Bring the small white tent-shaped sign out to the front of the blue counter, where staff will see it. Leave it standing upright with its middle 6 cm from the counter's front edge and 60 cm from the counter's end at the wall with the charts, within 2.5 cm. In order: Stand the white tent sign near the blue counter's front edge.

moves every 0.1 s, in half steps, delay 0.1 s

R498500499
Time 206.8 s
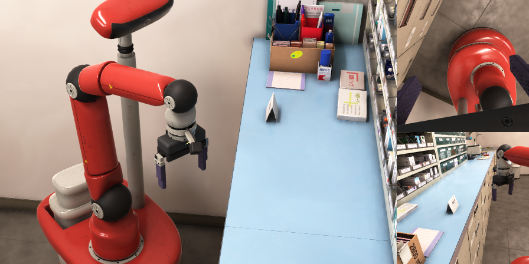C535 R487757569500600500420500440110e423722623

R502490504498498499500
R510478511498492496500
R518460524497486493500
R528444535495480492500
R539432547495474490500
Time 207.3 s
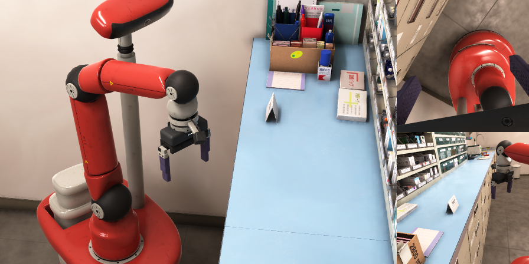C535 R490752572503600498424501435110e423722623

R548428555493472488500
R554430564493470488500
R558438569494470487500
R561448571494470487500
R563456576494470487500
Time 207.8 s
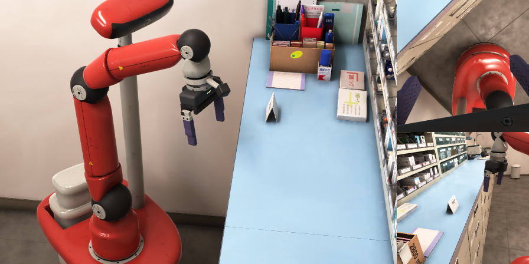C535 R504734588514599494444503417110e426721620

R568466580494470487500
R568474582494470487500
R567484581493470488500
R565492580493470488500
R559496571494474487500
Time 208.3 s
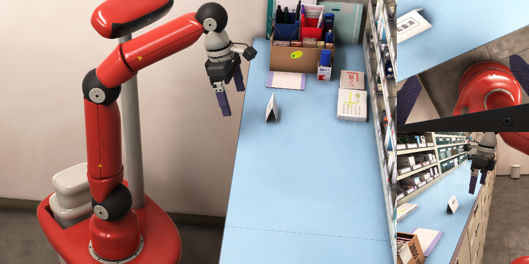C535 R522727609526596493469502405110e434721617

R549498560496480488500
R536500544497484493500
R525500531498488496500
R514500516
R503498507499498497500
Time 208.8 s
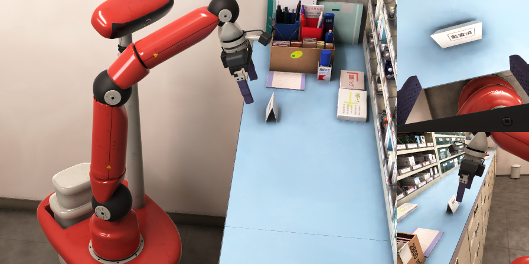C535 R533727622533594494484500401110e442721615

hold
hold
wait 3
R498500496
hold
R497498498
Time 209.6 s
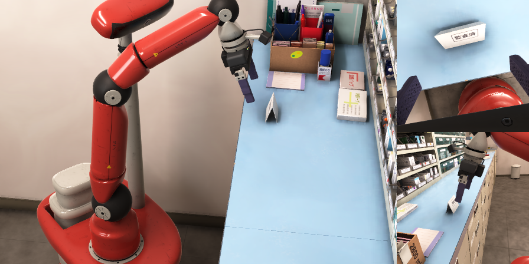C535 R533727622534594494485500401110e441721615

hold
hold
R509510497500500500494
R522522492
R536538488500498500500
R545546486
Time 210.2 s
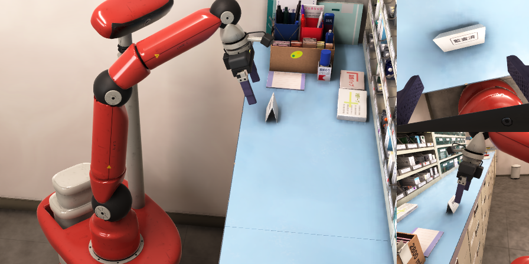C535 R535729621534594494485500401104e442721615

R546546487
R537538491501498498474
R526526493
R518516495500500500500
R508508498
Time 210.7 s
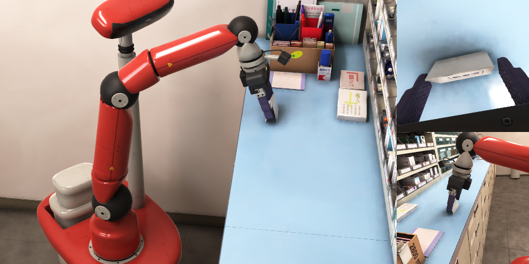C535 R545740618534594495486500401078e446722613

hold
hold
R498498499
R498500499500500500497
hold
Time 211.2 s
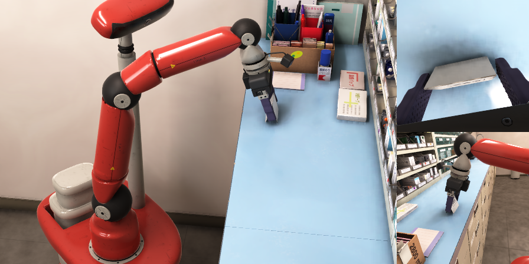C535 R547741618534594495486500401078e447722613

R498498499500500500497
hold
R497498501501500498497
hold
R497500501500500500497
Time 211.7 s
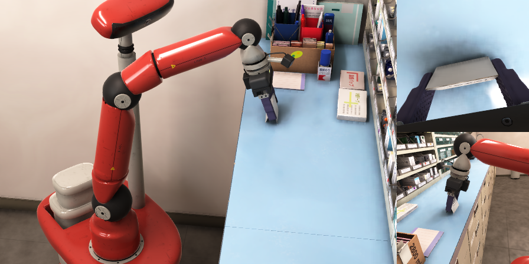C535 R547741618534594495486500401070e447722613

hold
R498498499
R497488493
R495476482
R487468461
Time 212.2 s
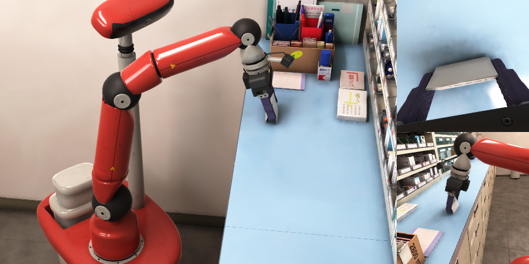C535 R546741618534594495486500401070e448722612

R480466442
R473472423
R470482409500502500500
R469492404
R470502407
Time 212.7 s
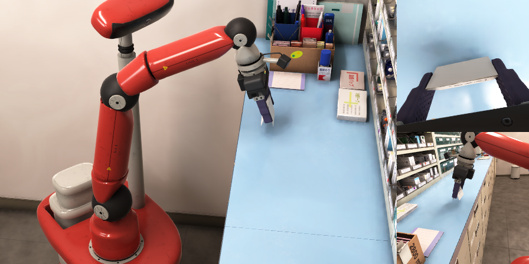C535 R542734601534594495486500401070e446722611

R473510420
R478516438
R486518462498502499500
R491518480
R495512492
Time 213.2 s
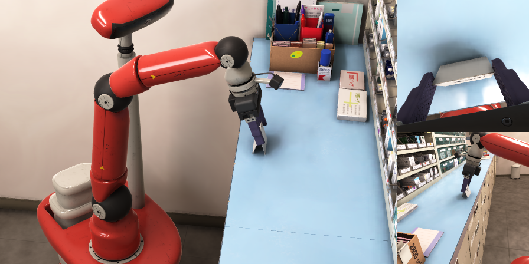C535 R536737583534594495485500401070e442721611

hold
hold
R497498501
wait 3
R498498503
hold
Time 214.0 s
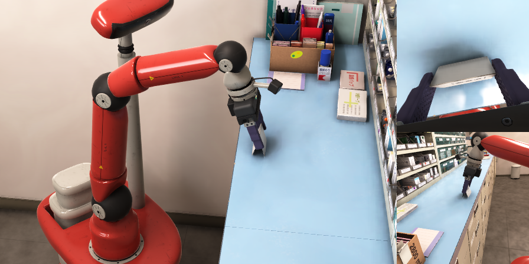C535 R535738582534594495484500401070e441721611

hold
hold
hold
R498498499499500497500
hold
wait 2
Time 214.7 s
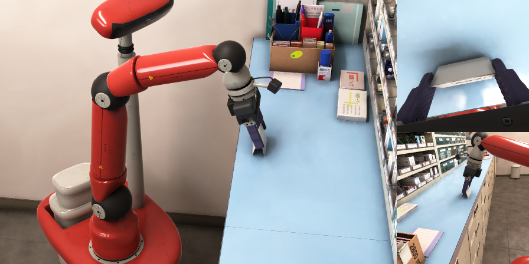C535 R535738582535594494485500401070e441721612

R497498501500500500522
hold
hold
hold
hold
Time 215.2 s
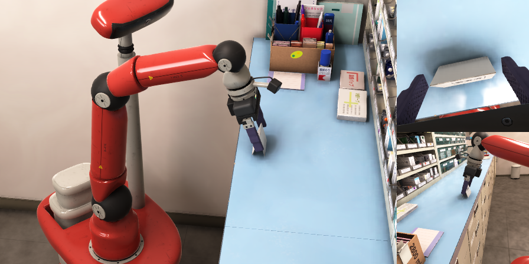C535 R535738582535594494485500401092e441721612

hold
R496494500500500500518
R490484501
R482472502
R471462505
R459454504
R448450507
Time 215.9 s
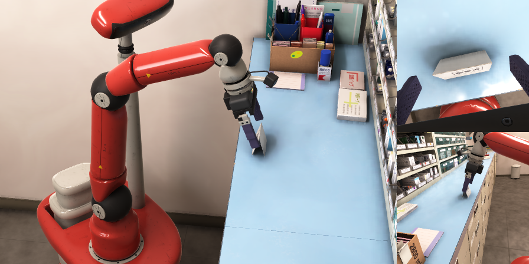C535 R532733583535594495485500401110e440721612

R445454507
R450464508
R461474506
R472482503
R483490501
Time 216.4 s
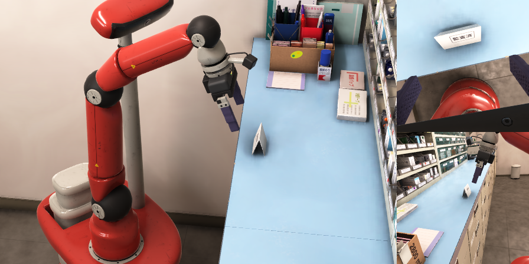C535 R520723585535593494485500401110e436721615

R490494501
R496498500
hold
hold
hold
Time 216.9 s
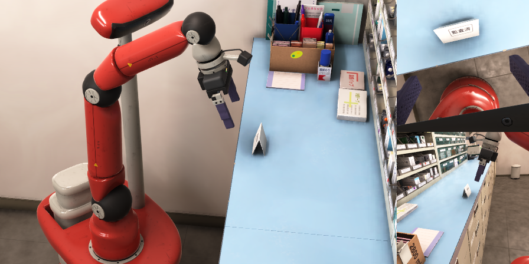C535 R518722585535594494485500401110e435721615

hold
R498500499
hold
R498500499
hold
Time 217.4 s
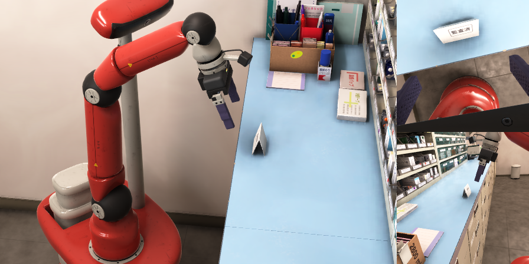C535 R518722585535594494485500401110e435721615

hold
hold
hold
hold
hold
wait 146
done
